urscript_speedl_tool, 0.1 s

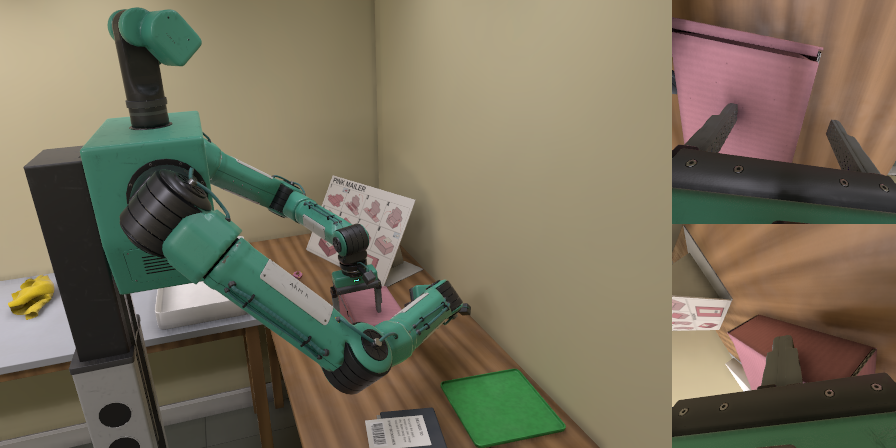R 160 746 1172, -27 64 72, 5 76 -65, 0. L 21 717 1154, 5 100 0, -97 5 -22, 100. Base. Camera 807, -2 37 93, 100 5 0

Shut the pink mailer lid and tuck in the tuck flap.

speedl(in_tool([0.000, 0.000, 0.000, 0.00, 0.00, 0.00]), a=5) # right
rq_move(255) # right
speedl(in_tool([0.002, 0.013, 0.043, -0.16, 0.03, -0.01]), a=5) # left
rq_move(24) # left
set_base([0.000, 0.000, 0.00])
